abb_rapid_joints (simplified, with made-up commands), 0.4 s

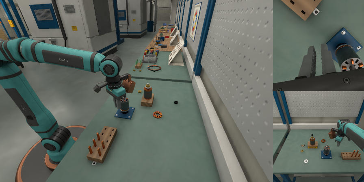R joints -20 -12 113 0 79 -47, 502 165 146, 0 1 -100, -92 39 0, 12. Camera 829 -254 555, -38 76 -52, 90 43 -3
MoveAbsJ [-20.2,-11.9,112.9,0.5,78.6,-47.0], v10, fine, tool0;
g_MoveTo 11.8;

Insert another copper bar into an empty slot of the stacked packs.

MoveAbsJ [-6.3,-16.6,120.6,0.2,75.8,-91.1], v300, fine, tool0;
